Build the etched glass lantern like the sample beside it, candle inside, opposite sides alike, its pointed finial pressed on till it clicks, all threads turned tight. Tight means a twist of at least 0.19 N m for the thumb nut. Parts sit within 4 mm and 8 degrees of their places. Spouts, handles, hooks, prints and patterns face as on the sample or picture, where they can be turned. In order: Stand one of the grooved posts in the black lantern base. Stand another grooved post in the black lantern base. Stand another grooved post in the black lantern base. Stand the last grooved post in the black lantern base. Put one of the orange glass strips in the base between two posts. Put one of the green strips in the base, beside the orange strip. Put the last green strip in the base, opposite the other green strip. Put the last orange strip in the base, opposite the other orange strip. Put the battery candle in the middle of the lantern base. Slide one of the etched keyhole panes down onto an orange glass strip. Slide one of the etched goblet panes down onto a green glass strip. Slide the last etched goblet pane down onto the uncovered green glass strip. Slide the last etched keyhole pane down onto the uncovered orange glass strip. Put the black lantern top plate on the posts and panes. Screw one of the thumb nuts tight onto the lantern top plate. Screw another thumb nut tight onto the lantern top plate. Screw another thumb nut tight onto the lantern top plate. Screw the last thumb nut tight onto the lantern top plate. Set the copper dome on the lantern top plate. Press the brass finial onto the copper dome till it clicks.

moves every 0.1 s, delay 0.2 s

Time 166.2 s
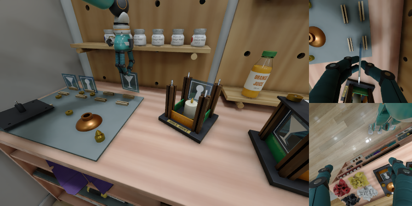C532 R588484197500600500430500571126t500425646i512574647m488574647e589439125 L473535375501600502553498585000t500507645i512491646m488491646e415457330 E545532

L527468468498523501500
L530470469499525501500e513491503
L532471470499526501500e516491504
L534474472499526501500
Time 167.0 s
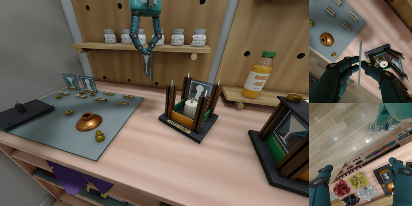C532 R588484198500600499430500571126t500425646i512574647m488574647e589439125 L498510349498600500596502528000t500507645i512491646m488491646e428451333 E545532

L541491482500526501500
L542495484500526501500
L543498486500525501500
L544501488500525500500e544501497
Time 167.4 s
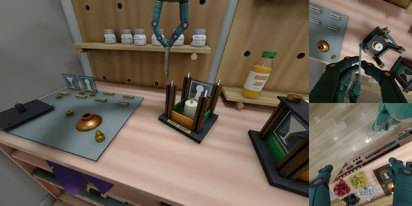C532 R588484198500600499430500571126t500425646i512574647m488574647e589439125 L515505341496600501599504489000t500507645i512491646m488491646e446452335 E545532

L545504490500526500500
L545507492501526500500
L542509494501524501500
L534509496501518500500
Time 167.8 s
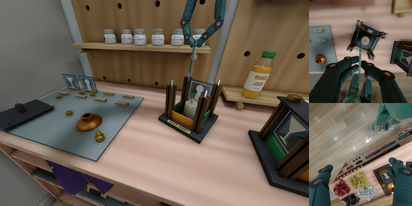C532 R588484197500600500430500571126t500425646i512574647m488574647e589439125 L534506336495600502588505453000t500507645i512491646m488491646e465454333 E545532

L523510497500512500500
L511511498500507500500t500485493i500512495
L503511499
L500507500
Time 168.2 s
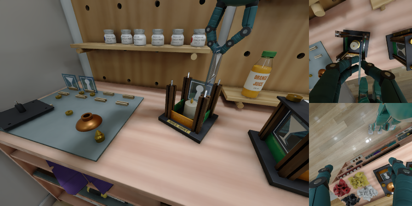C532 R587484197500600500430500571126t500425646i512574647m488574647e589439125 L547510334495600504574506433000t500507645i512491646m488491646e476457330 E545532

hold
hold
hold
hold
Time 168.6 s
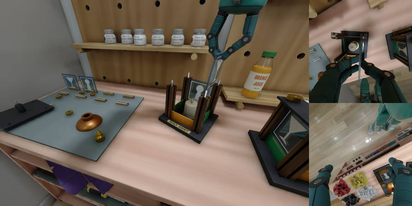C532 R588484197500600500430500571126t500425646i512574647m488574647e589439125 L548513334495600504573506432000t500507645i512491646m488491646e476458330 E545532

L501502499500501498500
L502505499500502498500
L501506499
L501505499500501499500
L500503499
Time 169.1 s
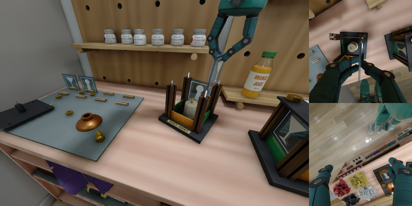C532 R588484198500600500430500571126t500425646i512574647m488574647e589439125 L548514334497600505572505431000t500507645i512491646m488491646e475459330 E545532

hold
hold
hold
L500502500
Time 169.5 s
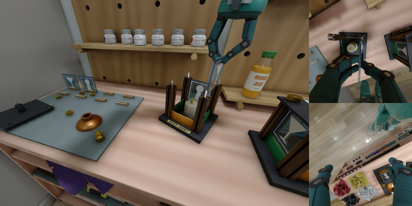C532 R588484197500600500430500571126t500425646i512574647m488574647e589439125 L548515334498600505572505431000t500507645i512491646m488491646e475459331 E545532

L500504500499500500500
L500506500
L500506500
L500504500
hold
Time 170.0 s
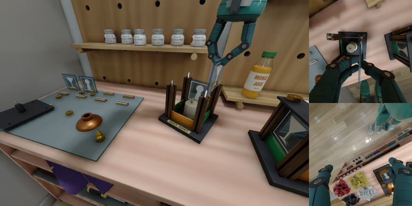C532 R588484198500600500430500571126t500425646i512574647m488574647e589439125 L548517334498600504572504431000t500507645i512491646m488491646e475460331 E545532

hold
L500506500t500486493m500512495
L500514500t500488494i500510495m500510496
L500523500t500489495i500509496
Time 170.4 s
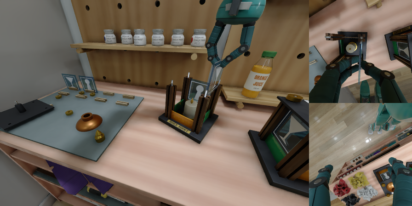C532 R588484197500600500430500571126t500425646i512574647m488574647e589439125 L548518334498600504572504431000t500507645i512491646m488491646e475461331 E545532

L500527500t500490496m500509497
L500530500t500491496i500508496
L500530500m500508497
L500528500t500491496i500507497
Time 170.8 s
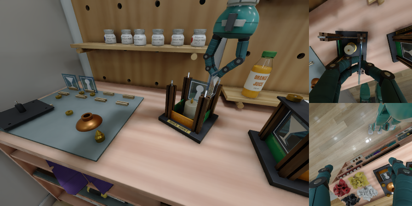C532 R588484198500600500430500571126t500425646i512574647m488574647e589439125 L548528334498600504572504430000t500507646i512491646m488491647e475467331 E545532

L500524500
L499517500
L499510500
L500505500t500492496m500507497
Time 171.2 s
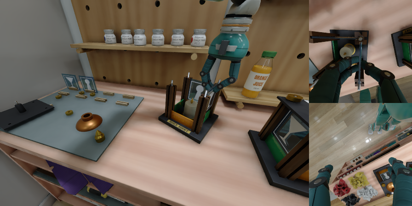C532 R588484198500600500430500571126t500425646i512574647m488574647e589439125 L548540334498600504572504431000t500508646i512491646m488491647e475472331 E545532

hold
L500500500
hold
Lt500494498i500505498m500505498
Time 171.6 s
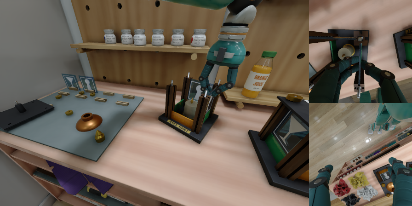C532 R588484197500600500430500571126t500425646i512574647m488574647e589439125 L548541334498600504572504431001t500508646i512490646m488491647e475472330 E545532

Lt500498499i500502499m500502499
Lt500501500i500499500m500499500
Lt500502500i500498500m500498500
Lt500503500i500497500m500497500
Lt500504500i500496500m500496500
Lt500508500i500494500m500494500
Lt500506500i500497500
Lm500497500
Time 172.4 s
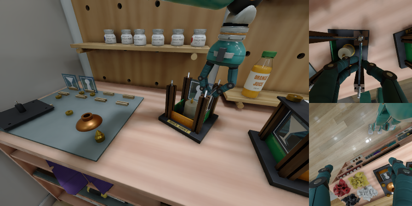C532 R588484198500600500430500571126t500425646i512574647m488574647e589439125 L548541334498600504572504431010t500514646i512486646m488486647e475472331 E545532

hold
Li500499501
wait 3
L500496500
L500490500
L500479500
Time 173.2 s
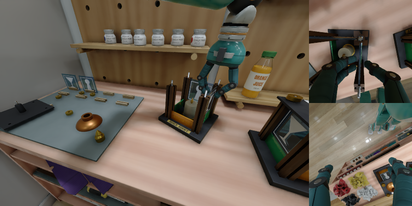C532 R588484198500600500430500571126t500425646i512574647m488574647e589439125 L548541334498600504572504431017t500517646i512483647m488483647e475472331 E545532

L500472500
L501467500
L501469500
L500476500500500501500
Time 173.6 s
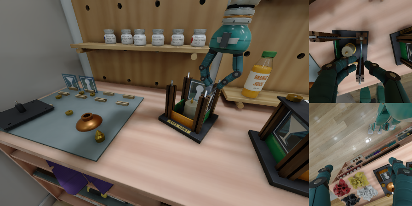C532 R588484197500600500430500571126t500425646i512574647m488574647e589439125 L548530334498600504572504431017t500517646i512483647m488483647e475467331 E545532

L500486500
L500493500
hold
hold
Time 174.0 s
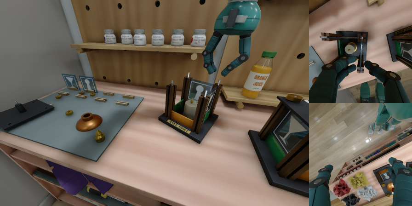C532 R588484198500600500430500571126t500425646i512574647m488574647e589439125 L548523334497600504572505431017t500517646i512483647m488483647e475463331 E545532

hold
B499502500
B496507500
B492515500
B488522500
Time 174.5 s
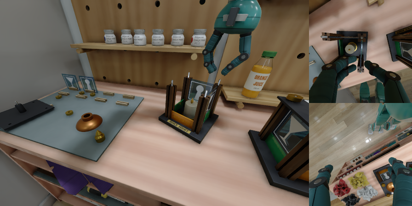C532 R587485198500600500430500571126t500425646i512574647m488574647e588439125 L547523334497600504572505431017t500517646i512483647m488483647e474463331 E545532

B486528500
B484532500
B483533500
B483532501
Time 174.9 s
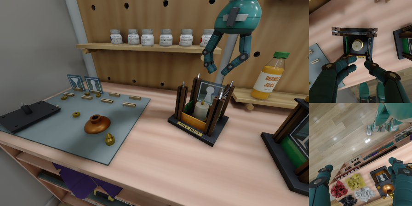C532 R584486200500600500430500571126t500425646i512574647m488574647e586441126 L544524336497600504572505430017t500517646i512483647m488483647e473465333 E545532

B484529501
B487524500
B491518500
B495510500
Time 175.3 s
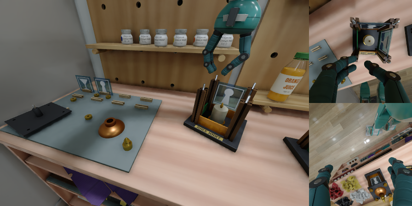C532 R582482198500600500430500571126t500425646i512574647m488574647e584437125 L544521334498600504571504430017t500517646i512483647m488483647e471461332 E545532

hold
hold
hold
hold
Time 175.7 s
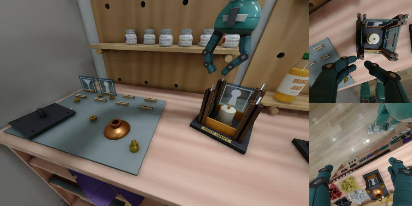C532 R585483195500600499431500572126t500425646i512574647m488574647e585438122 L547522332498600504571504430017t500517646i512483647m488483647e474462330 E545532

hold
hold
hold
L495500501500498500500
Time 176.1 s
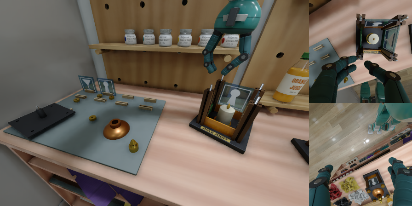C532 R584483196500600500431500572126t500425646i512574647m488574647e585438123 L547522332497600504571505430017t500517646i512483647m488483647e474462330 E545532

L487501503500495500500
L474503507499491499500
L463505511499486498500
L455506513499483498500
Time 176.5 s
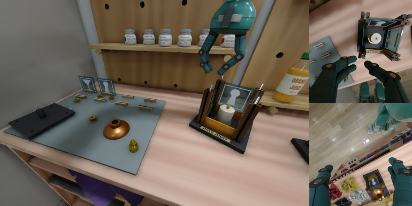C532 R585484195500600500431500572126t500425646i512574647m488574647e585438123 L541522334498600503576504435017t500517646i512483647m488483647e468462332 E545532

L450506514499481498500
L448507515498481498500
L449507516498481498500
L450507516499480499500
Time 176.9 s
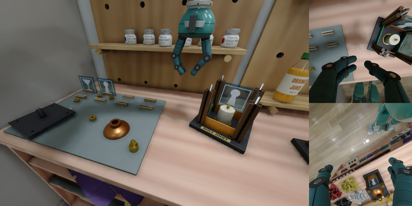C532 R585484195500600500431500572126t500425646i512574647m488574647e585438123 L521525340501600502590500457017t500517646i512483647m488483647e446462336 E545532

L450507517499480499500
L450507518499481498500
L450507519500481498500
L451506520500480498500
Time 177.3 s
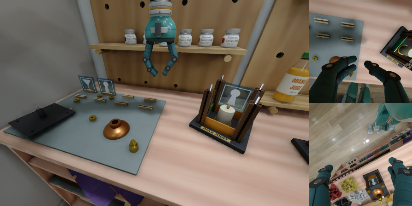C532 R585484195500600500431500572126t500425646i512574647m488574647e585438123 L499528348503600501599497485017t500517646i512483647m488483647e425460334 E545532

L451507521500480498500
L452507522500481498500
L452507522500481498500
L452507523500480498500
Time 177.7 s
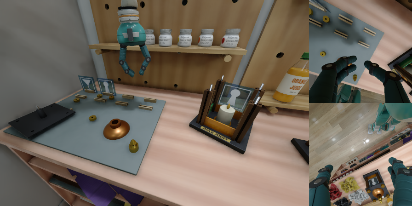C532 R585484195500600500431500572126t500425646i512574647m488574647e585438123 L478531357507600502599493514017t500517646i512483647m488483647e408455327 E545532

L453507524501480498500
L454507525501481498500
L454507525501481498500
L454507526501480498500
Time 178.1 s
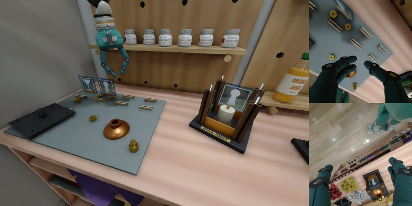C532 R585484195500600500431500572126t500425646i512574647m488574647e585438123 L458534367509599505590490542017t500517646i512483647m488483647e398450321 E545532

L455507527502480499500
L455507528502481499500
L455507529502481499500
L456507530502481499500
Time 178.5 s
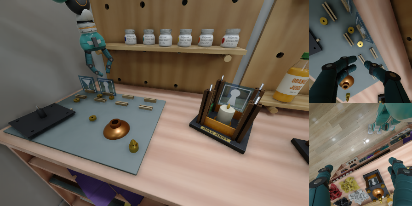C532 R585484195500600500431500572126t500425646i512574647m488574647e585438123 L439537379510599509574486566017t500517646i512483647m488483647e395449318 E545532

L457507531502480499500
L457507531502480499500
L458507531503481499500
Re500500499 L461507529503482499500e509513510
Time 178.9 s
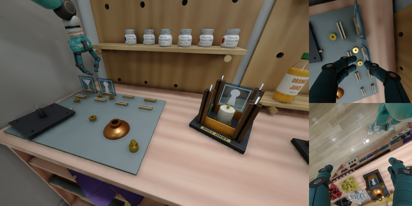C532 R585484195500600500431500572126t500425646i512574647m488574647e585438123 L420540393508599514551483584017t500517646i512483647m488483647e395452319 E545532

L466507525502485499500
L478506518502490500500
L486508509501494501500
hold
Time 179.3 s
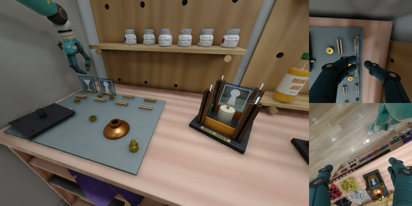C532 R585484196500600500431500572126t500425646i512574647m488574647e585438123 L406543403507598519532480593017t500517646i512483647m488483647e399458323 E545532

L498501501
L500500500500500500500
hold
hold
hold
